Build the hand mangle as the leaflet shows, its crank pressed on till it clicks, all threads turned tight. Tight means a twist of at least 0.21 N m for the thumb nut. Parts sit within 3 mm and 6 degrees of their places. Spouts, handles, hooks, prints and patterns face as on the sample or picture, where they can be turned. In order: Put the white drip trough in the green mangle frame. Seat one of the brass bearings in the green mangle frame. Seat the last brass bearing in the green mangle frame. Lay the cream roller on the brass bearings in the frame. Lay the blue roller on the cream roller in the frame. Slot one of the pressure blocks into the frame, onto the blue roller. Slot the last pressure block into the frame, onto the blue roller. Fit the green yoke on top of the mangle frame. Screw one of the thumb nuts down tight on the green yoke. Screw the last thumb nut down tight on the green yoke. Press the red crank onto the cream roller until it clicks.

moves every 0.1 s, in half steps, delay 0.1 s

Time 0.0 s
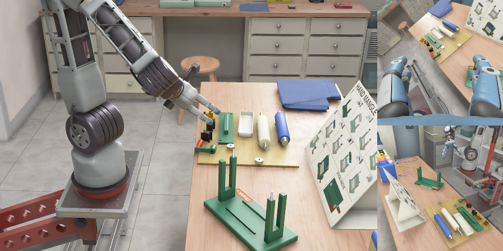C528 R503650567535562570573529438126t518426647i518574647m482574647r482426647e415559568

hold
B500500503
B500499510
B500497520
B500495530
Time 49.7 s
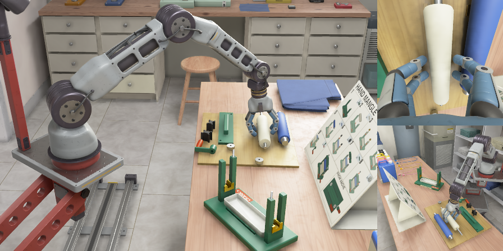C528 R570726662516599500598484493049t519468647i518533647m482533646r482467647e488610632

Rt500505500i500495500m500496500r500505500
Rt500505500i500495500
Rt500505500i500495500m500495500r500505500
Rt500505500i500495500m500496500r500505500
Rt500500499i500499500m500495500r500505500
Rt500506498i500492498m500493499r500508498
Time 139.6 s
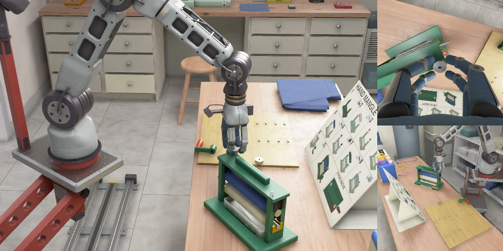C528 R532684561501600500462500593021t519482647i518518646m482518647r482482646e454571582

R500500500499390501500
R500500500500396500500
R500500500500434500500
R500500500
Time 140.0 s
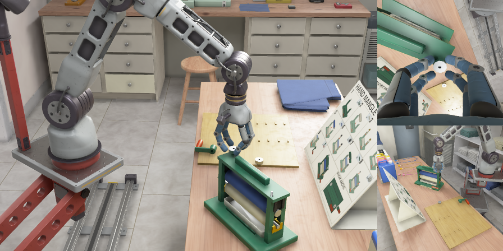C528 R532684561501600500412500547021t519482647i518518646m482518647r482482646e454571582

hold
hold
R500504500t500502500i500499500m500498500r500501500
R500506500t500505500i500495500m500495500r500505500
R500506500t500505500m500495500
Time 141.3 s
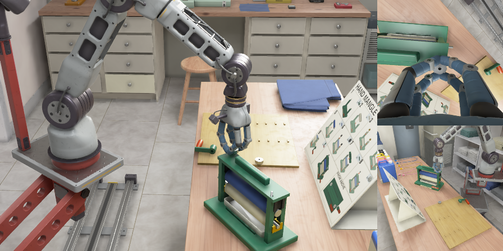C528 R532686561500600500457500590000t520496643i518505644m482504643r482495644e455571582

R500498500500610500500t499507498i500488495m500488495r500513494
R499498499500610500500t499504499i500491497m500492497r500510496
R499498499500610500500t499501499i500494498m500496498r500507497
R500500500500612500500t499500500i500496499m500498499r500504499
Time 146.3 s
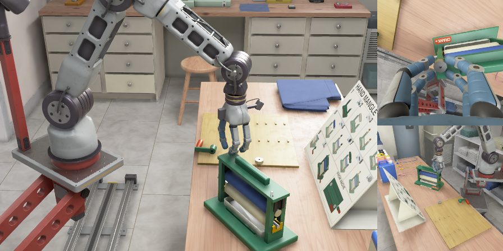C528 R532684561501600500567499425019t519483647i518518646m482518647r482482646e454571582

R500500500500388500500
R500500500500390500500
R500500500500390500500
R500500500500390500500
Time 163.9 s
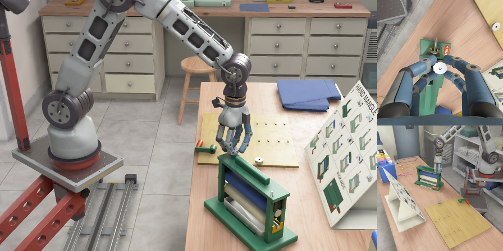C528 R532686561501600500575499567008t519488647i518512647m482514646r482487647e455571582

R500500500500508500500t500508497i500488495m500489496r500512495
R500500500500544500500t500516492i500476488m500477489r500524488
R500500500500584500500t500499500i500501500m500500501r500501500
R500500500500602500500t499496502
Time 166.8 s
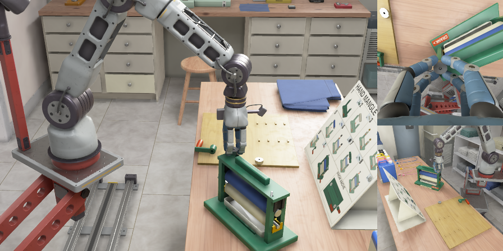C528 R532686561501600500510500401005t518489647i518510646m482511647r482490646e455572582

R500500500500540500500i500500501m500498499
R500500500500574500500m500498499
R500500500500590500500
R500500500500586500500t500501499m500498500r500500501
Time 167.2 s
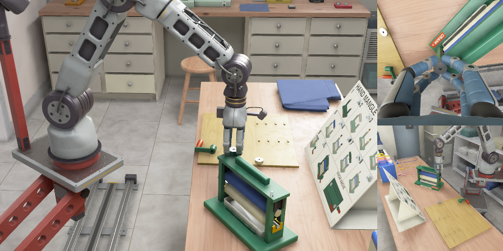C528 R532686561501600500457500410003t518489647i518509646m482511646r482490646e455572582

R500500500500554500500i500502501r500499501
R497500500500520500500i500503501
Ri500502500
R500500500
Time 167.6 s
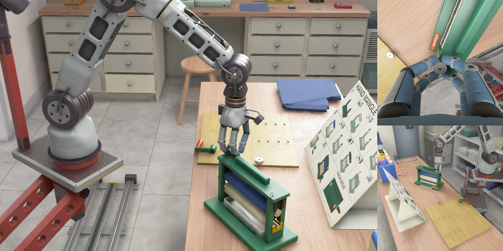C528 R532686561501600500443500418006t519489646i518511647m482511647r482489647e455571582

R500500500500506500500
R500500500500538500500t500502500
R500500500500574500500i500499500m500497499r500501500
R500500500500590500500
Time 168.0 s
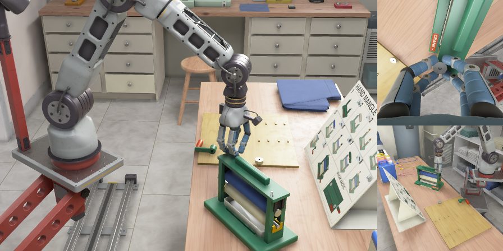C528 R532686561501600500423500437006t519489647i518511647m482510647r482489647e455571582

R500500500500586500500
R500500500500554500500t500502499
R500500500500520500500t500502499m500499499r500498500
R501500499
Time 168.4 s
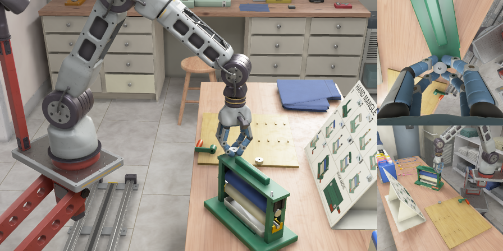C528 R532686561501600500404501473006t519489647i518511647m482510646r482490646e455571582

Ri500499499
hold
hold
R500500500500530500500
R500500500500554500500
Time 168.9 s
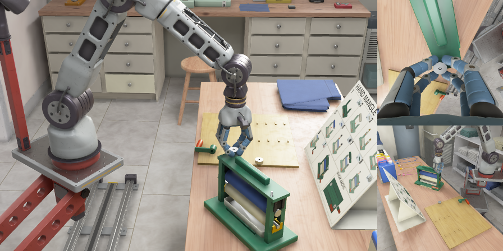C528 R532686561501600500402501482005t519489647i518511646m482511646r482489647e455572582

R500500500500540500500
Rt499502499
R500500500500502500500
Rr500501500
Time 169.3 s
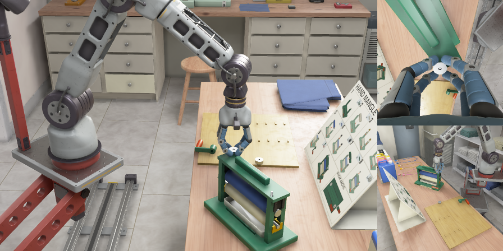C528 R532686561501600500400501500004t518490646i518510646m482511646r482489647e455572582

Rt500499500i500502500m500500499r500498500
Rt500494500i500506500m500504500r500494500
Rt500489500i500509501m500509500r500489500
Rt500485499i500511500m500514500r500489500
Rt500487500i500511500m500513500r500490500
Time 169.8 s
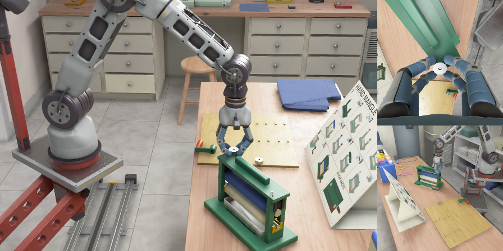C528 R532686561501600500400501499027t518477646i518520647m482521646r482479647e455572582

Rt500494500m500508500
Rt500499501m500503500
hold
R500498500
R500488500
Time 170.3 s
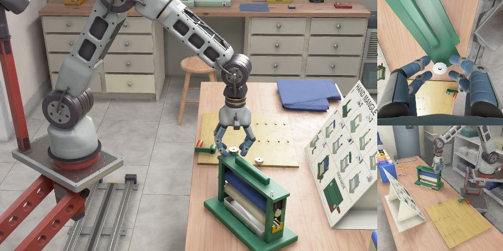C528 R532686561501600500400501499036t518474647i518526646m482526646r482474647e455571582

R500480500500494500500
R500484500500460500500
R500496500500422500500
R500500500500404500500
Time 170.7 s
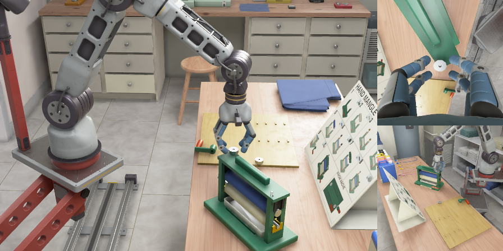C528 R532683561501600500405501470036t518474647i518526646m482526646r482474647e453571582

R500500500500402500500
R500500500500402500500
R500500500500400500500
R500500500500400500500
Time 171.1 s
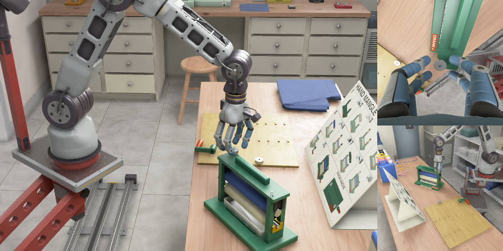C528 R532683561501600500450500413036t518474647i518526646m482526646r482474647e453571582

R497500500500408500500
R483502502500442500500
R469504502
R476508501
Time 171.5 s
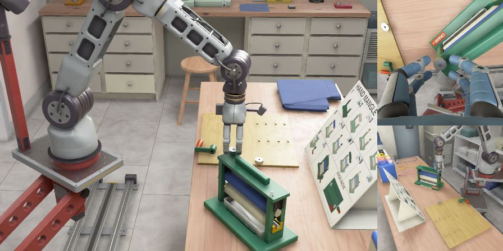C528 R530683561501600500492500400036t518474647i518526646m482526646r482474647e451569583

R492514500500500500500
R500514500
R500510500
hold
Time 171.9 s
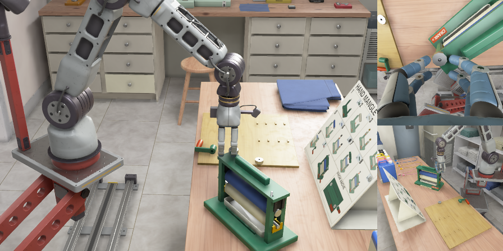C528 R528686561501600500492500400036t518474647i518526646m482526646r482474647e452570582

hold
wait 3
Rt500504500i500497500m500497500r500503500
Rt500507500i500493500m500494500r500507500
Rt500510500i500490500m500491500r500510500
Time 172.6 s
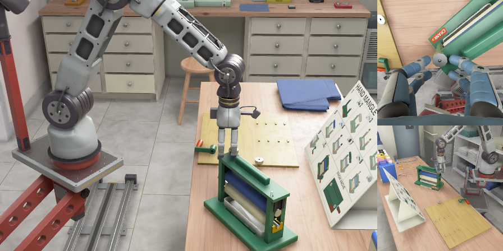C528 R528686561501600500492500400030t518478647i518523646m482524646r482476647e452570582

Rt500501500i500497500r500503500
Rt500510496i500487495m500488496r500512495
R500502500t500523489i500469484m500473486r500528485
Rt500534480i500456471m500461473r500540473
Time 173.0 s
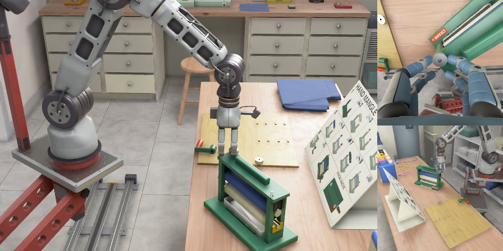C528 R528686561501600500492500400025t518479647i518520646m482513644r482486644e452570582

Ri500456472m500470479r500531479
Rt501535480i500454470m500471481r500529481
Rt501534481r500528482
hold
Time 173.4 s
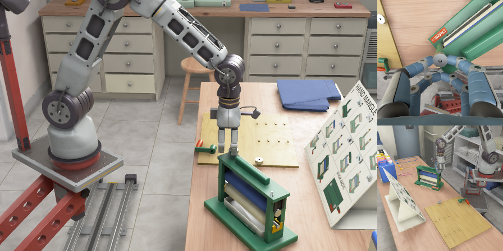C528 R528686561501600500493500400022t518482645i518520645m482505640r482496640e452570583

hold
R501498501500516500500
R501498504500534500500
R501498504501540499500
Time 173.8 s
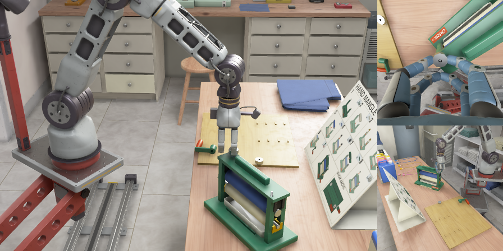C528 R528686562500600500485500401022t518482645i518520645m482505641r482496640e452570583

R501498504501538499500
R501498501500524500500
hold
R500498500
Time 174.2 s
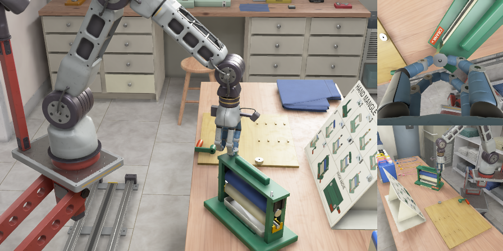C528 R528686562500600500465500406022t518482646i518520646m482505641r482496640e452570583

hold
R501498499499504499500
R501498501500518500500
R503498503500530500500
R504498502500522500500
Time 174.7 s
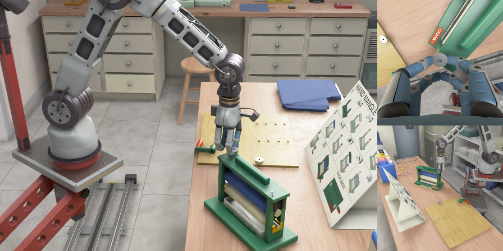C528 R528686563500600500455500411021t518482645i518519645m482505641r482496640e452570583

R504498499500510497500
hold
hold
R507498499500516500500
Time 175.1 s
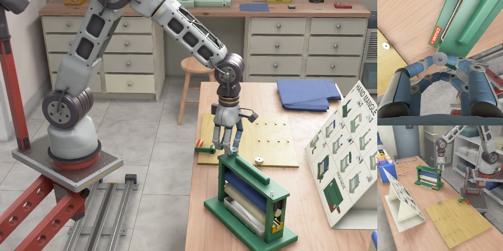C528 R528686563501600500451501413021t518482645i518519645m482505641r482496640e452570583

R507498502500530500500
R506498500499524499500
hold
hold
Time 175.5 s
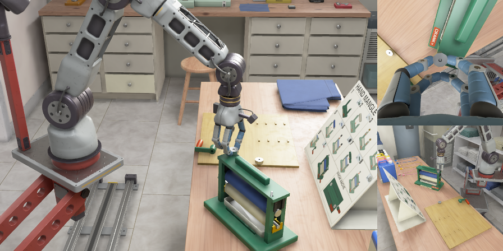C528 R529686564501600500439500421021t518482645i518519645m482505641r482496640e452570583

R503498500500516500500
R504498502500530500500
R503498500500522500500
R500498500
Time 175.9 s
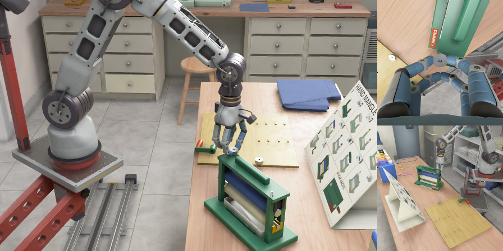C528 R529686564501600500429500429021t518482645i518519645m482505641r482496640e453570583

hold
R500500500500502500500
R500498500500506500500
R501498501500518500500
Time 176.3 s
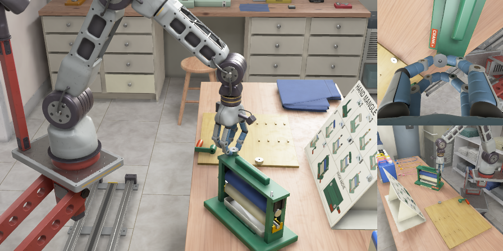C528 R529686564501600500428501431021t518482645i518519645m482505641r482496640e453570583

R503500503500530500500
R501498501500522500500
hold
hold
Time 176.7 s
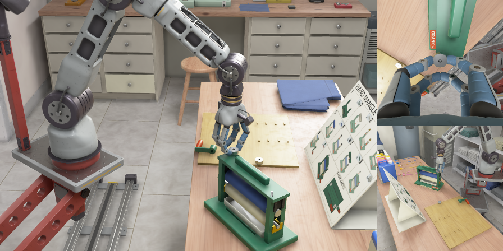C528 R530686564501600500420501441021t518482645i518519645m482505641r482496640e453570584

R501500501500518500500
R503500503500532500500
R503498503499526499500
hold
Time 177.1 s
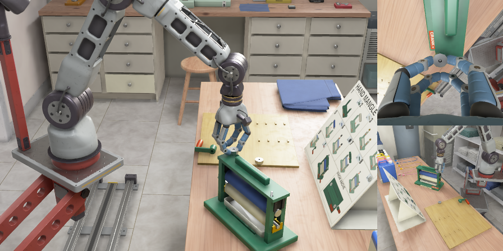C528 R530686565501600500412501453021t518482645i518519645m482505641r482496640e453570584

hold
hold
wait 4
R503498500500518500500
R504498502500532500500
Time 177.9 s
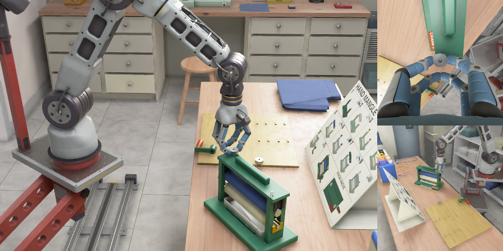C528 R530686565501600500410501457021t518482645i518519645m482505641r482496640e453570584

R504498502500524500500t501533482i499454470m500471480r500529480
hold
R500498500500504500500
hold
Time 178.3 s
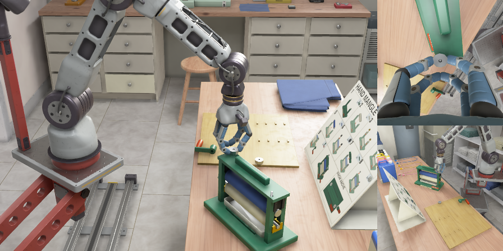C528 R531686565501600500406501466022t517482646i518519646m482506641r482495641e454571584

Rt501526488i499463480m500477486r500522486
Rt501509497i500486495m500491496r500508496
Rt500499500i500500501m500499500r500501500
Ri500501500m500500499r500499500
Rm500500499
Rt500500499i500500499m500500499r500500499
Rt500498500i500502500m500502500r500498500
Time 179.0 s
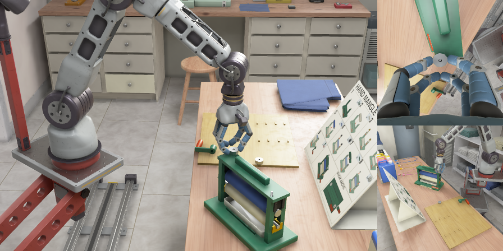C528 R531686565501600500406501467027t517479646i518522646m482508641r482493641e453570584

Rt501495500i500505500m500509502r500491502
Rt501494501i500505500m500513504r500486504
Rt501496500i500503500m500513504r500486504
Rt501499500m500510503r500490503
Ri500499500r500494502
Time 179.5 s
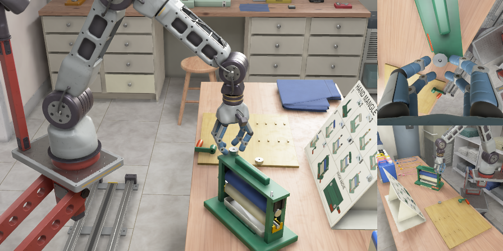C528 R531686565501600500405501467036t518474646i518526646m482522645r482479645e453570584

Rm500504501r500496501
hold
hold
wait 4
R497502500500484500500
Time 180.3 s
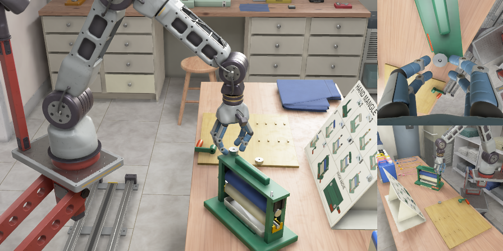C528 R531686565501600500405501467035t519474646i518525646m482525646r482475646e453570584

R494502497500468500500
R494500497500462500500
R494500497500462500500
R494500497500462500500
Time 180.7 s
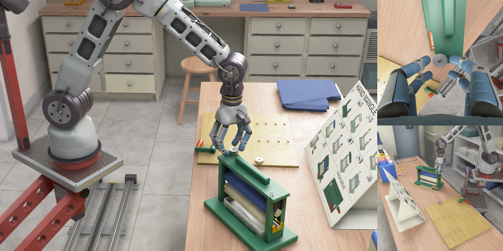C528 R530686565501600500417501444035t519474646i518525646m482525646r482475646e453570584

R496500496500464500500
R497500497500478500500
R499500499500492500500
hold
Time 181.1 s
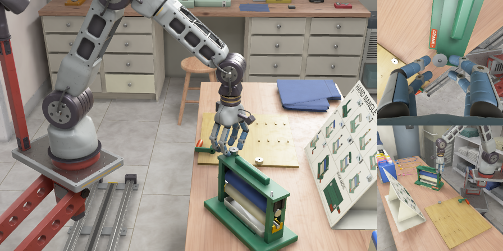C528 R529686564501600500428501430035t519474646i518525646m482525646r482475646e452570584

hold
Rt500502500i500497500m500497500r500502500
Rt500506500i500494500m500494500r500506500
Rt500509500i500491500m500490500r500509500
Rt500505500i500497500m500499500r500504500
Rt500508497i500487495m500487495r500512496
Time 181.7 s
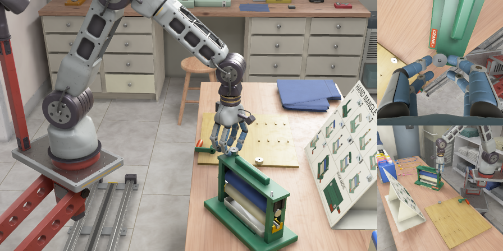C528 R529686564501600500428501430026t519479647i518521647m482519646r482481646e452570584

R500500500t500521490i500469484m500471485r500528485
Rt500532482i500455471m500458472r500540473
Rm500469478r500531478
Rt500534481i500454470m500470480r500530480
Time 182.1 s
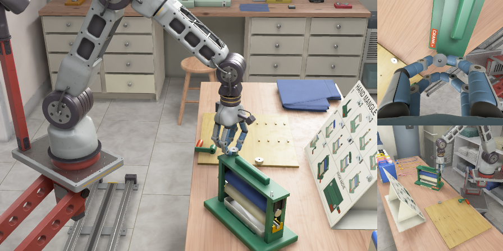C528 R529686564501600500428501431022t519481645i518519645m482504640r482495640e452570583

Rm500471481
Rt499533482
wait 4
R500496500
hold
hold
R501496501500516500500
R503496503500532500500
